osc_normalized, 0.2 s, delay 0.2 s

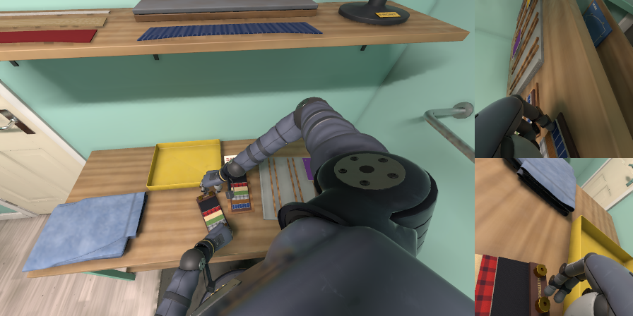R 469 -225 58, 7 0 -100, 70 71 5, 28, tips 15 25 125, 24 68 125, 6 68 126, -10 40 66, -22 39 60. L 309 -141 18, 48 -17 -86, 27 96 -4, 43, tips 11 -8 126, 14 -87 128, 7 -45 63, -10 -43 56, -22 -42 51. Base. Head -42 52. Camera 104 -51 796, 46 -41 -79, -67 -74 0

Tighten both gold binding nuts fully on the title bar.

[0.008, 0.031, -0.008, 0.000, 0.000, 0.000, 0.46, 0.000, 0.000, 0.000, 0.000, 0.000, 0.000, 0.000, 0.000, 0.000, 0.000, 0.000, 0.000, 0.000, 0.000, 0.000, 0.000, 0.000, 0.000, 0.000, 0.000, 0.000, 0.41, 0.000, 0.000, 0.000, 0.000, 0.000, 0.000, 0.000, 0.000, 0.000, 0.000, 0.000, 0.000, 0.000, 0.000, 0.000, 0.000, 0.000, 0.000, 0.000, 0.000]
